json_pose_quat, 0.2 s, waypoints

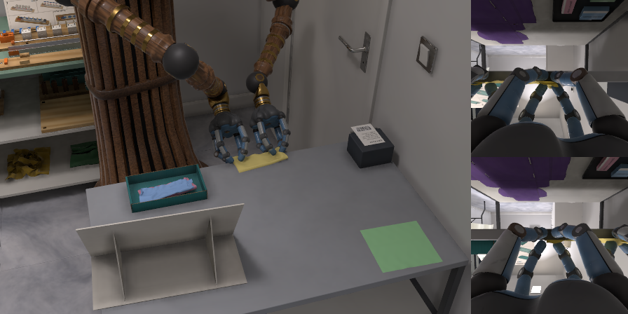R 493 121 -1, 84 -21 -50, 52 60 61, 24, tips 0 -19 177, 20 0 177, 0 25 177, -24 0 177. L 530 270 1, 84 -22 -50, -16 77 -61, 17, tips 0 16 178, 18 1 179, -1 -21 178, -21 0 178. Base. Camera 1887 -675 1296, -68 39 -62, 50 86 -1
{"right": {"position": [0.493, 0.121, -0.001], "rotation": [0.483, 0.428, 0.752, 0.134], "gripper": 0.024, "thumb": [0.000, -0.019, 0.177], "index": [0.020, 0.000, 0.177], "middle": [0.000, 0.025, 0.177], "ring": [-0.024, 0.000, 0.177]}, "left": {"position": [0.530, 0.270, 0.001], "rotation": [0.433, -0.226, 0.836, -0.250], "gripper": 0.017, "thumb": [0.000, 0.016, 0.178], "index": [0.018, 0.001, 0.179], "middle": [-0.001, -0.021, 0.178], "ring": [-0.021, 0.000, 0.178]}, "base": [0.000, 0.000, 0.000]}

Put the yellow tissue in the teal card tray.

{"right": {"position": [0.492, 0.122, 0.001], "rotation": [0.483, 0.429, 0.752, 0.133], "gripper": 0.010, "thumb": [0.000, -0.015, 0.176], "index": [0.012, 0.000, 0.175], "middle": [0.000, 0.014, 0.175], "ring": [-0.014, 0.000, 0.175]}, "left": {"position": [0.530, 0.270, 0.002], "rotation": [0.435, -0.227, 0.835, -0.249], "gripper": 0.005, "thumb": [0.000, 0.013, 0.177], "index": [0.011, 0.000, 0.175], "middle": [0.000, -0.011, 0.175], "ring": [-0.009, 0.000, 0.175]}}
